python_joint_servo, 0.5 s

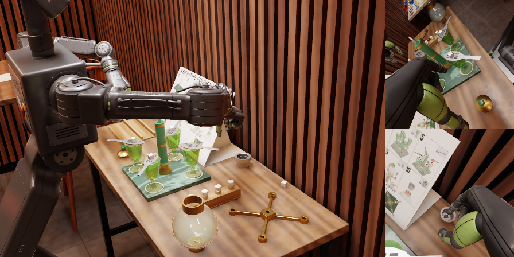R joints 87 39 -104 94 68 -36 54, 554 -79 175, -8 27 -96, 95 32 1, 18, tips 15 24 124, 15 70 125, 6 43 74, -10 41 66, -21 39 59. L joints 90 89 -100 125 118 -62 -65, 298 277 214, 0 0 -100, 0 100 0, 72, tips 15 12 123, 15 -106 124, 6 -43 74, -10 -40 66, -22 -39 59. Torso joints 441. Base. Camera -186 -1270 858, 42 80 -43, 87 -49 -7
right.servo_j([1.513, 0.672, -1.818, 1.634, 1.181, -0.632, 0.945])
right.gripper.move(0.018)
right.move_thumb(0.015, 0.024, 0.124)
right.move_index(0.015, 0.070, 0.125)
right.move_middle(0.006, 0.043, 0.074)
right.move_ring(-0.010, 0.041, 0.066)
right.move_little(-0.021, 0.039, 0.059)
left.servo_j([1.564, 1.551, -1.746, 2.175, 2.051, -1.079, -1.132])
left.gripper.move(0.072)
left.move_thumb(0.015, 0.012, 0.123)
left.move_index(0.015, -0.106, 0.124)
left.move_middle(0.006, -0.043, 0.074)
left.move_ring(-0.010, -0.040, 0.066)
left.move_little(-0.022, -0.039, 0.059)
torso.move(0.441)
base.move(0.000, 0.000, 0.000)

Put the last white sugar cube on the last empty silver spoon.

right.servo_j([1.348, 0.782, -1.703, 1.632, 0.731, -0.748, 1.670])
right.gripper.move(0.017)
left.servo_j([1.567, 1.552, -1.743, 2.175, 2.053, -1.084, -1.129])
left.move_thumb(0.015, 0.012, 0.124)
left.move_middle(0.006, -0.044, 0.073)
left.move_little(-0.021, -0.039, 0.059)
torso.move(0.440)
